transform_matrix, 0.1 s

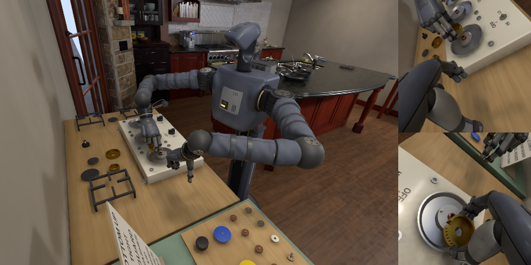R 482 -124 99, 0 -1 -100, 25 97 -1, 50, tips 15 12 124, 24 78 125, 6 77 126, -10 42 56, -22 41 51. L 514 123 127, 0 0 -100, 5 100 0, 80, tips 15 1 124, 24 -94 125, 6 -94 125, -10 -40 66, -21 -39 60. Base. Camera 885 586 645, -60 -62 -50, -74 67 5
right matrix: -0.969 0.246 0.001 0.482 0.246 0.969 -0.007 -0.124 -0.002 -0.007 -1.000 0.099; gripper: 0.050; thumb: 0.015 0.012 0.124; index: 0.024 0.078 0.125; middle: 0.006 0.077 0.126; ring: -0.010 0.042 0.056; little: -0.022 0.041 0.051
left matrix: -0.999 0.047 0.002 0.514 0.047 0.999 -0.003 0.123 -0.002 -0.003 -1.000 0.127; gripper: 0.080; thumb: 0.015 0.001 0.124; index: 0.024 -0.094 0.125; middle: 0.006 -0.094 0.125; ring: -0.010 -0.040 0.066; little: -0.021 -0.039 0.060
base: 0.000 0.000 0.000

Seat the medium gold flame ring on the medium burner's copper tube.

right matrix: -0.975 0.220 -0.002 0.473 0.220 0.975 -0.002 -0.096 0.002 -0.003 -1.000 0.096; gripper: 0.036; thumb: 0.016 0.030 0.122; index: 0.023 0.069 0.124; middle: 0.006 0.067 0.123; ring: -0.010 0.043 0.056; little: -0.021 0.041 0.051
left matrix: -0.999 0.049 0.002 0.514 0.049 0.999 -0.001 0.123 -0.002 -0.001 -1.000 0.127; middle: 0.006 -0.095 0.125; little: -0.021 -0.039 0.059
